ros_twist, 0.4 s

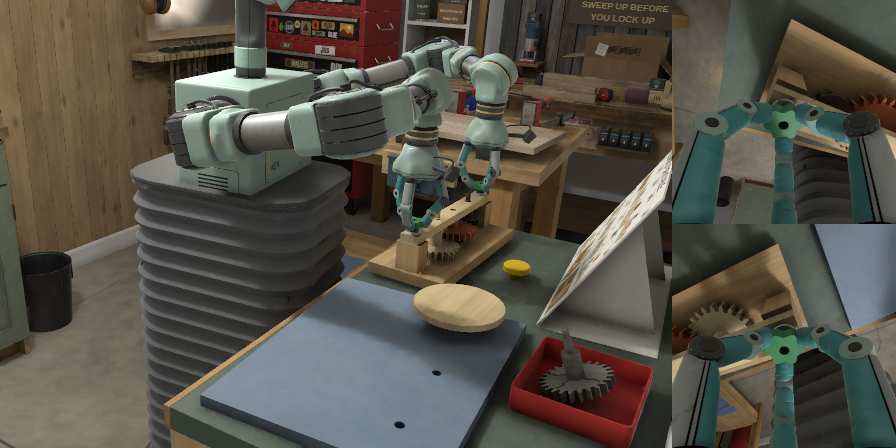R 409 -50 127, 0 0 -100, -90 -44 0, 22, tips 0 -19 145, 16 10 146, -17 10 146. L 470 253 129, 0 0 -100, 67 -74 -1, 22, tips 0 19 145, 17 -10 145, -16 -10 146. Base. Camera 732 -1208 565, -36 86 -35, 92 40 4

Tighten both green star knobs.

right_twist: {linear: {x: 0.000, y: 0.000, z: 0.000}, angular: {x: 0.00, y: 0.00, z: -2.17}}
right_gripper: {position: 0.007}
right_thumb: {thumb_x: 0.000, thumb_y: 0.000, thumb_z: 0.000}
right_index: {index_x: 0.000, index_y: 0.000, index_z: 0.000}
right_middle: {middle_x: 0.000, middle_y: 0.000, middle_z: 0.000}
left_twist: {linear: {x: 0.000, y: 0.000, z: 0.000}, angular: {x: 0.00, y: 0.00, z: -2.18}}
left_gripper: {position: 0.007}
left_thumb: {thumb_x: 0.000, thumb_y: 0.000, thumb_z: 0.000}
left_index: {index_x: 0.000, index_y: 0.000, index_z: 0.000}
left_middle: {middle_x: 0.000, middle_y: 0.000, middle_z: 0.000}
cmd_vel: {linear: {x: 0.000, y: 0.000}, angular: {z: 0.000}}
